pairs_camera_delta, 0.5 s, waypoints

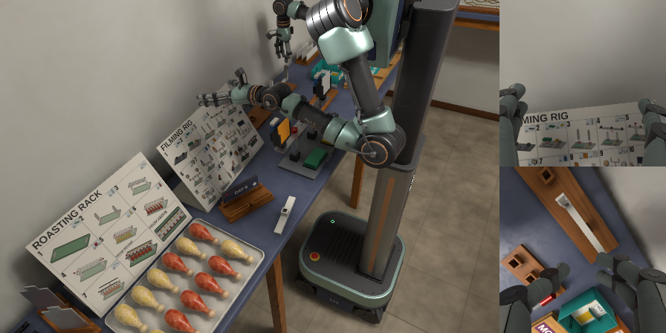R 158 -509 1650, 8 71 70, -40 -62 68, 29, tips 0 -24 145, 12 23 146, -12 23 146. L -105 -246 1156, -78 -20 59, 60 -53 61, 126, tips 0 75 145, 12 -74 147, -12 -74 147. Base. Camera 1000, -11 -71 -69

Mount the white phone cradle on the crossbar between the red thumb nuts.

R: position x=-15 y=+89 z=+88 rotation rx=-3.1 ry=-23.0 rz=-24.8 grip=-1 thumb thumb_x=+0 thumb_y=+0 thumb_z=+0 index index_x=+0 index_y=+0 index_z=+0 middle middle_x=+0 middle_y=+0 middle_z=+0 | L: position x=+0 y=+1 z=-1 rotation rx=+0.1 ry=+0.0 rz=+0.0 | base forward=+0 left=+0 turn_left=+0.0
